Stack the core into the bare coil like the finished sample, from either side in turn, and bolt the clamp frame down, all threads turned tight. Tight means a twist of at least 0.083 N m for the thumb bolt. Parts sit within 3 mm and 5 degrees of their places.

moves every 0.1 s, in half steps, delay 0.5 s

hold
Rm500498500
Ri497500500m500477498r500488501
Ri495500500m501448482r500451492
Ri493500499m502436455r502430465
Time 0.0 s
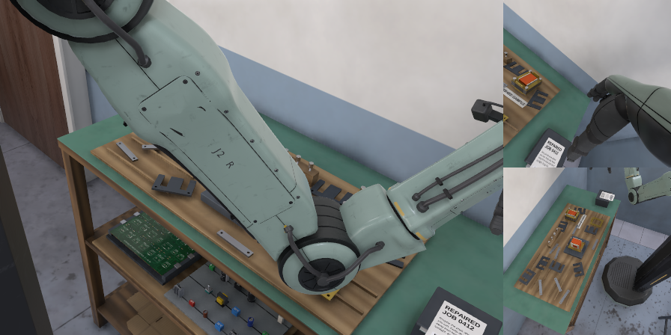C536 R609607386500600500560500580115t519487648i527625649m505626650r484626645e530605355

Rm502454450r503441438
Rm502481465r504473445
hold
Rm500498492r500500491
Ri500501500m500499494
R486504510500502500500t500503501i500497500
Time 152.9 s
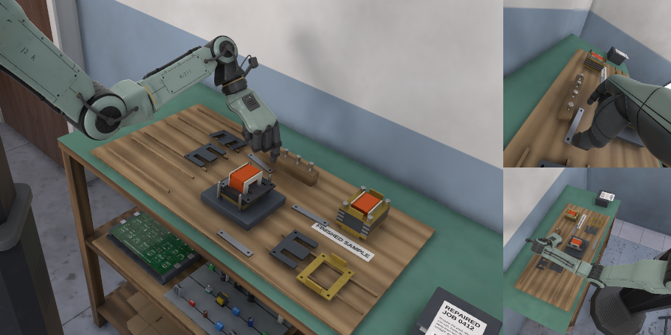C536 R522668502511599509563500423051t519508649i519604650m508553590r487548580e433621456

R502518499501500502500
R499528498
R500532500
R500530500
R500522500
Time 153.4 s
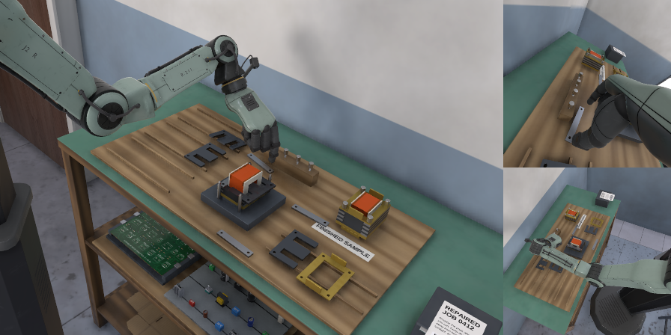C536 R522668503511599508562500421051t519508649i519604650m508553590r487548580e434619457

R500514500
R500508500
R498508499
hold
hold
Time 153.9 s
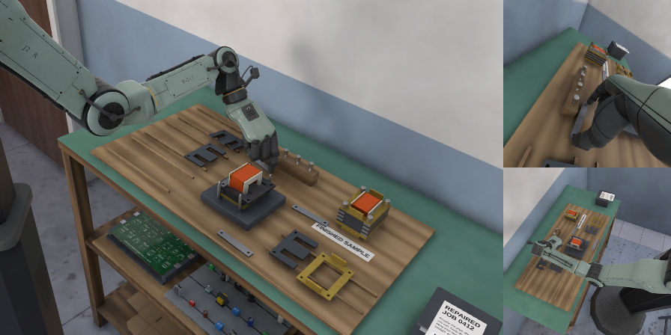C536 R522676503510599508562500421051t519508649i519604650m508553590r487548580e434619457

Ri500499500
Rt500504500i500496500
Rt500507500i500495500
Rt500510500
Ri500495500
Rt500503500i500495500
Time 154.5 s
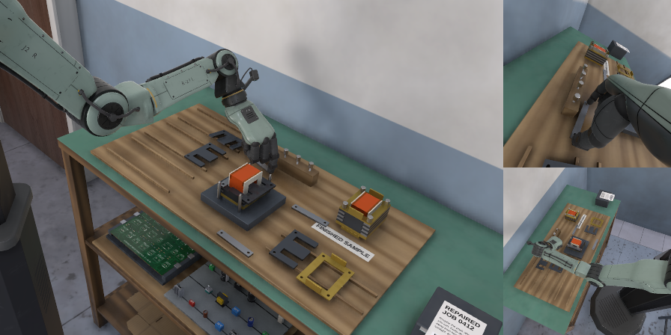C536 R522677503511599509562500421051t519508649i520604650m508553590r487548580e434619457

Rt500499500i500499500
Rt501509499i501489500m500500498r500500498
Rt501520498i502479499m500499496r500500496
Rt502530495i503470496
Rm500500496r500500496
Rm500500496r500500497
Rm500500496r500500497
Rm500500496r500501497
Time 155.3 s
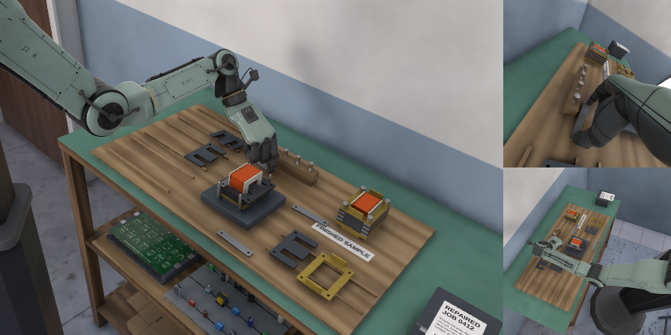C536 R522677503511599509562500421046t520512649i519601650m508553589r487548579e434619457

hold
Rm500500496r500501497
R500506500
R500502500m500501497r500501497
R500496500
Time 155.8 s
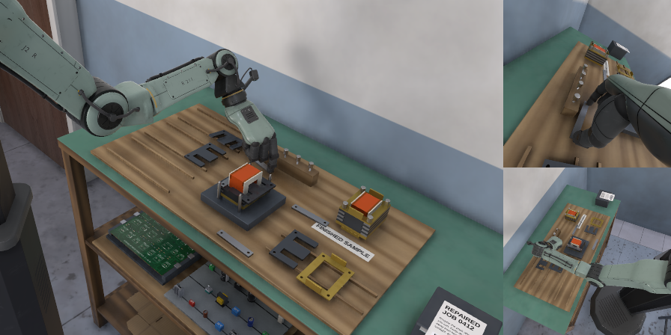C536 R522677503511599508562500421045t520512649i519601650m508552582r487548573e434619457

R500488500
R499470498m500501499r500501499
R499452498502496499500
R501440487502486499500
R503436472500474500500
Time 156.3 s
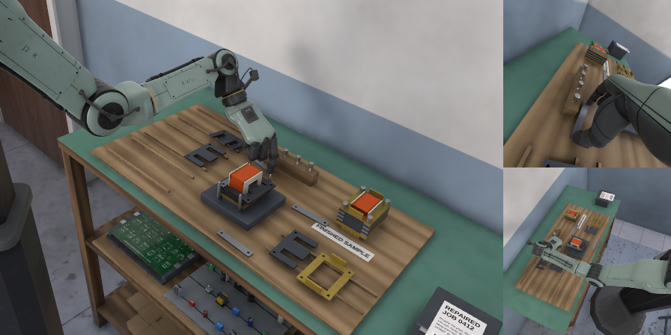C536 R522677503510599508562500421045t520512649i519601650m508553577r487550569e434619457

R505446457502460499500
R506460446504450499500
R504468439502444499500
R505468436501440498500
R508468438503440497500
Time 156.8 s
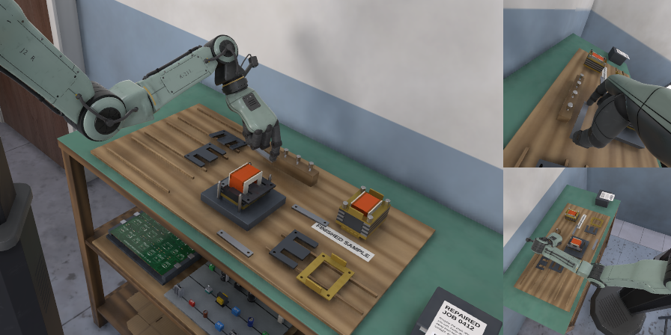C536 R522665501510599510568501427046t520512649i519601650m508554576r487551567e433621455

R506474440506442498500
R506480440504442499500
R506486440504442499500
R506494440504442501500
R508498440504442501500
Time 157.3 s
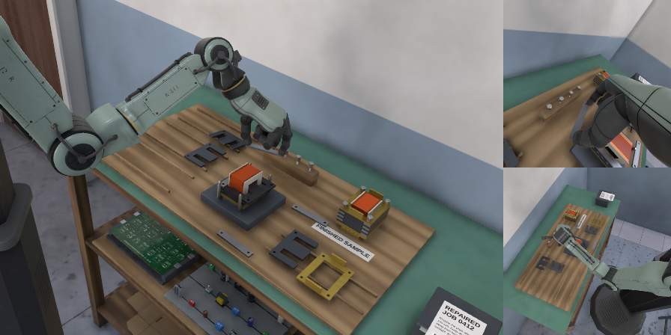C536 R523654485504599516595501470046t520512649i519601650m508554576r487551567e426630438

R508500440502442501500
R508506440502440501500
R507518442503442503500
R506528446503448503500
R504532464503466503500
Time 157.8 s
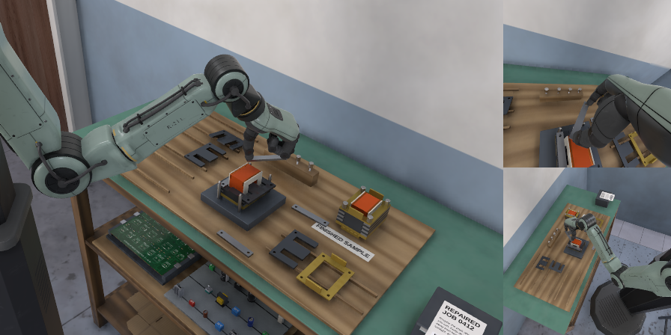C536 R524650469494598519597501526046t520512649i519601650m508554576r487551567e425633425

R502530483501482502500
R498518494
hold
hold
hold
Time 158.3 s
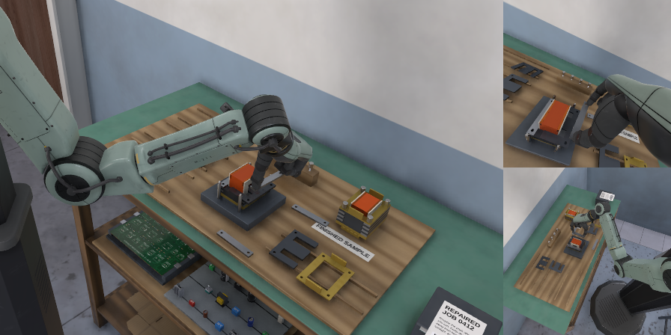C536 R526654454484597517572500569046t520512649i519601650m508554576r487551567e436629417

R495506504
R490512509
R485514512
R483512513
R485508512
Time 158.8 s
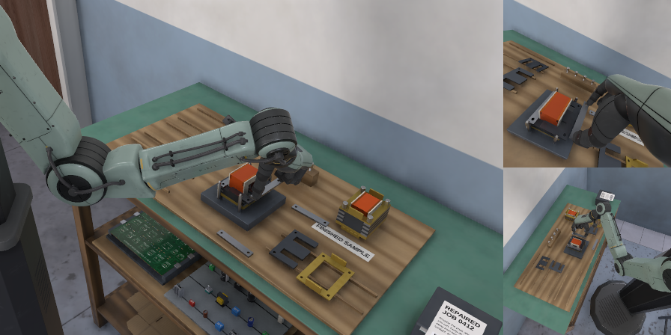C536 R526658452482597515567500575046t520512649i519601650m508554576r487551567e437628415

R488504509
R493504506
R497502503
hold
hold
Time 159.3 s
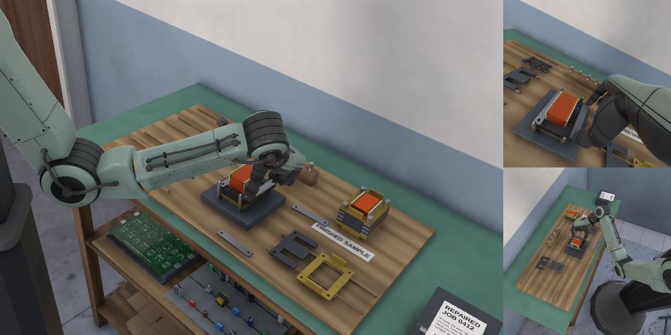C536 R522661455482597515567500574046t520512649i519601650m508554576r487551567e434630416

hold
R500502500t502526497i503474497m500500501r500500501
Rt501513499i501487499m500499506r500498505
Rt500498500i500502500m500498509r500499506
Rt500492500i500507500m500500508r500497509
Rt500491500i500508500m500500507r500498508
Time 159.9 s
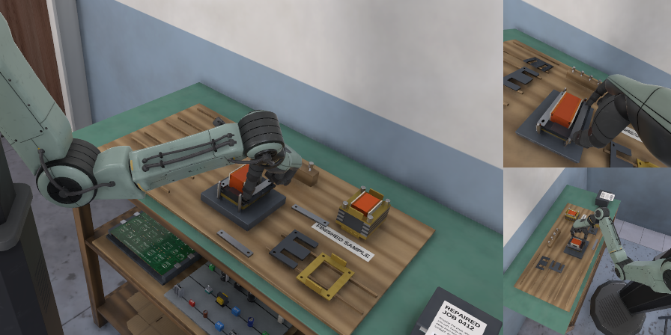C536 R521662456482597515567500574046t520512649i519601650m508554576r487551567e432631417

Ri500508500m500500505r500499506
Rt500498500
R501498502495500495500i500500499
R500496500491498488500i500498500
R505494496488498485500
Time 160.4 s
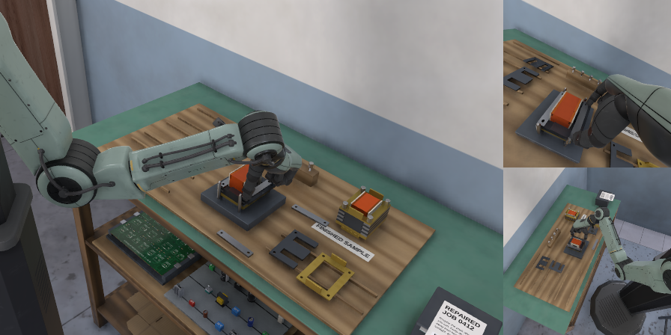C536 R521662456482597516567500574048t520510649i520602650m508552584r487549574e432631417

R513494496488500487500
R529502500493500491500
R541512505497500497500
R544520517
R537522529
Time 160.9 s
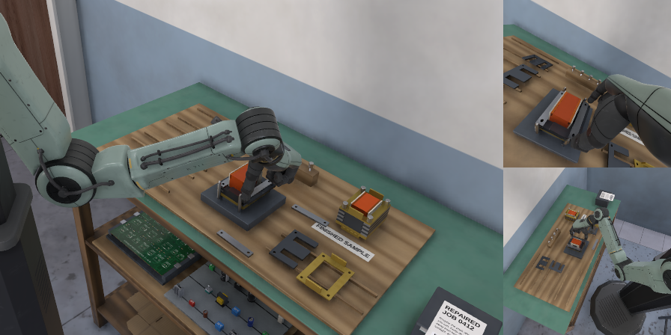C536 R521662456486598512566500575057t520504649i520608650m508552589r487548580e431631417

R520516534
R500510531
R490504524
R484500517
R487500512
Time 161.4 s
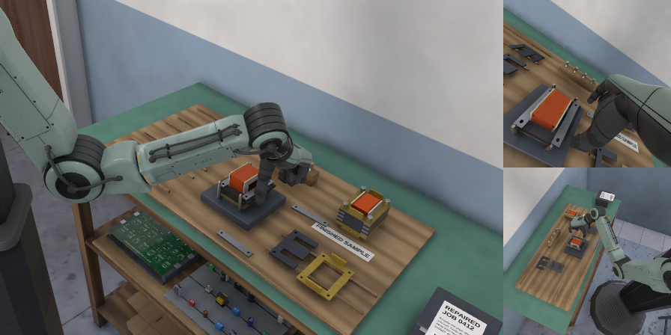C536 R530664457492600506566501575057t520504649i520608650m508552589r487548580e436629419

R490500509
R491500507
R493500506t501501500
R497500503
hold
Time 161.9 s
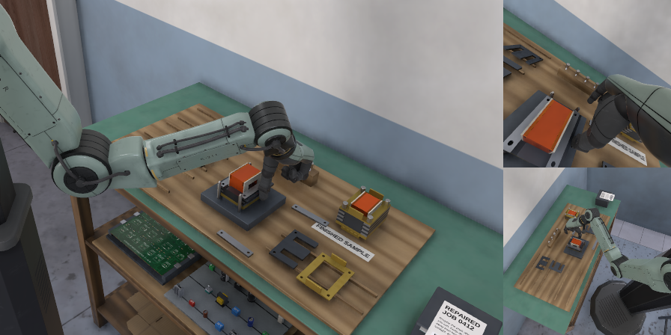C536 R531666464493600505566501575057t519504649i520608650m508552589r487548580e436629421

Rt503501500
hold
R500498500t503501500i500499500
R505492495t502500500i500501500
R512480491t502507500i500494500m500500499r500500499
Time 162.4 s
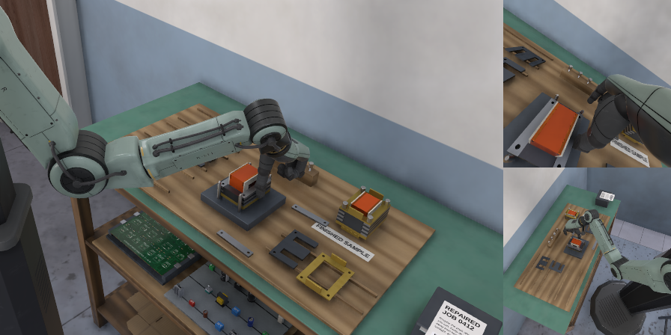C536 R529666465493600506566500575057t517504649i520608650m508552589r487548580e435629422

R513456494500504500500t502515500i501486500m500500496r500500496
R507440504498512499500t501523499i501478499
R492442531497526497500t500497500i500503500m500500502r500500501
R475456561495540497500t499489500i499511500
R465478578495550497500
R463496583495554497500
R463506583493554496500
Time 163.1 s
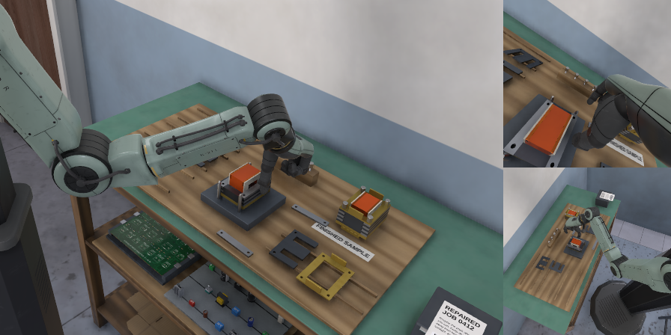C536 R531661464493600506567500574046t520511649i520601650m508552588r487548579e437628422

R465510584493554496500
R466514586493554498500
R466518586494554500500
R464520587492556500500
R466520582492554500500
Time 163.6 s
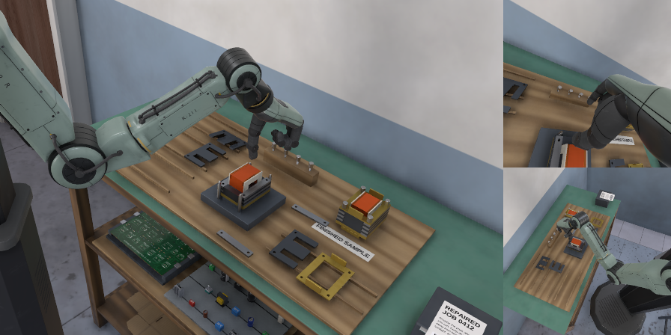C536 R525652480497600504590501543051t519509649i520604650m508552590r487548579e430630430

R471520574494548500500
R473522568494544502500
R475522561496538501500
R480522549496532501500
R483522542497528503500
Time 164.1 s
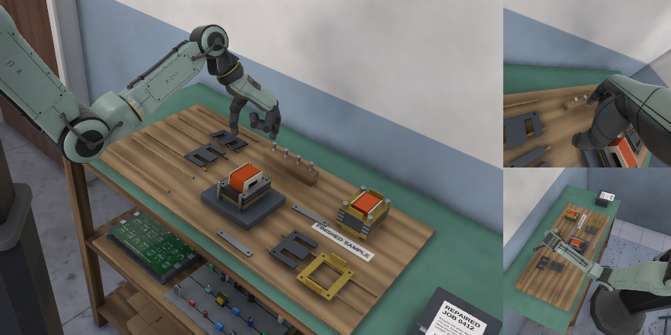C536 R516656504499600497600501490051t519508649i519604650m508552590r487548579e427627447

R483522542499526502500
R484520540499526502500
R487518535499522502500
R490512525501516502500
R493506512500508500500
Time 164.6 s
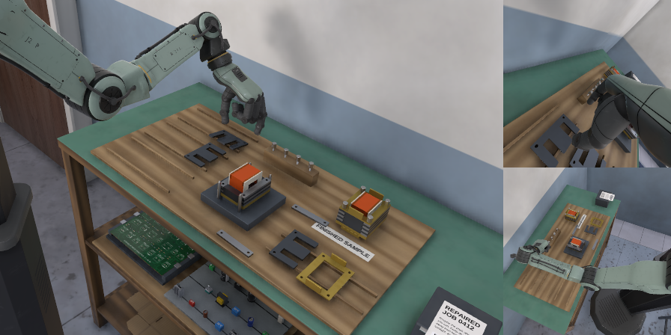C536 R509662521496600493587499452051t519508649i519604650m508552590r487548579e432615467

hold
hold
hold
R502514499501500502500
R502526499501500504500
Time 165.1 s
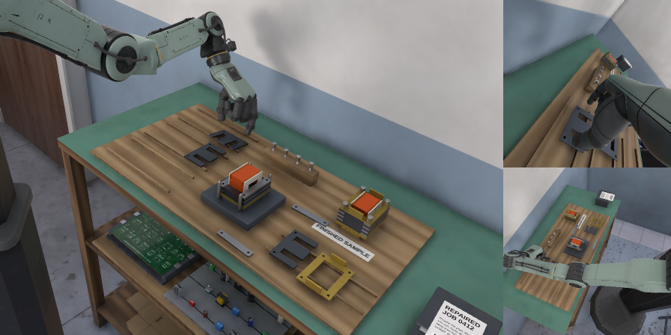C536 R505668531493599492575500434051t519508649i519604650m508552590r487548579e436600481

R502532499501500504500
R502530499501500504500
R499524498
R498518499
R498510501
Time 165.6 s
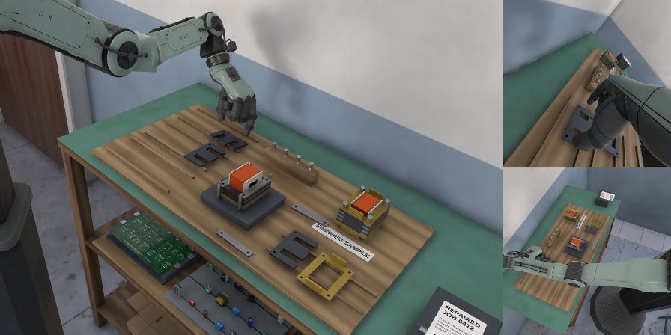C536 R505669532493599492574500433051t519508649i519604650m508552590r487548579e437599482

R498508499
hold
hold
Rt500503500i500498500
Rt500507500i500495500
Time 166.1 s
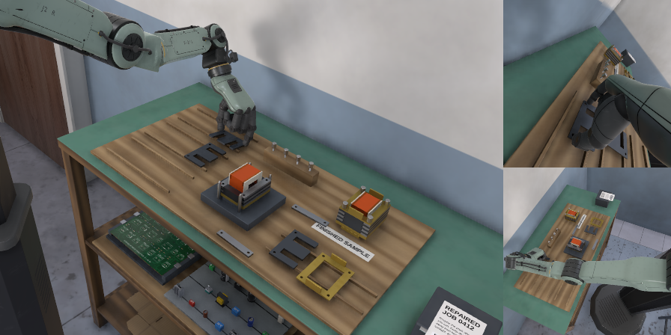C536 R505676531490599493574502433052t519508649i519605650m508552590r487548579e439595484

Ri500491500
Rt500505500i500494500
Rt501500500i501494500
R498508499i501494500
hold
Rt500501500i501494500
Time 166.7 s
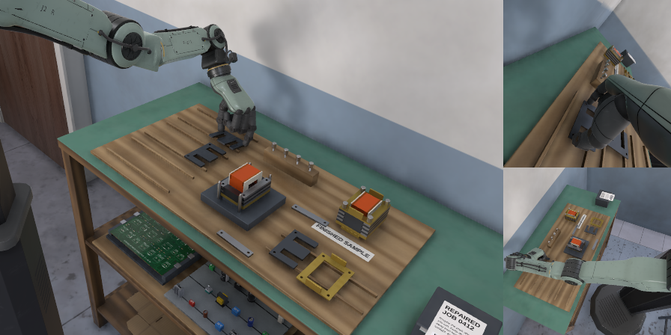C536 R505677531491599492574502433049t519510649i519604650m508552590r487548579e439595484

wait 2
Rt500511500i501490500m500500498r500500499
Rt501522499i502479499m500499496r500500497
Rt502531496i504470496r500500496
Rm500500496
Rm500500496r500500497
Rm500500496r500500497
Rm500500496r500500497
R498508501m500500496r500501497
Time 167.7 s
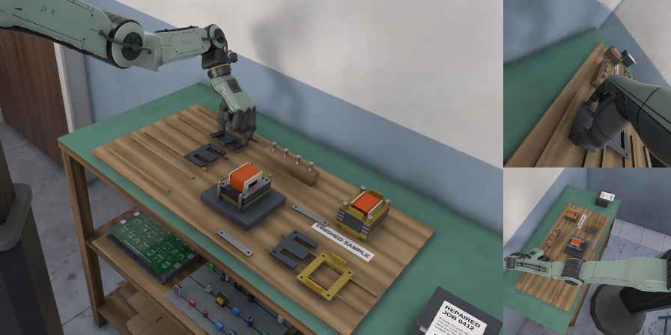C536 R505676531491599492574502433046t519511649i519600650m508552587r487548577e439595484

R498506501m500500496r500501497
R498504501
R498498501m500501498r500501497
R498490501
R500476500501498502500
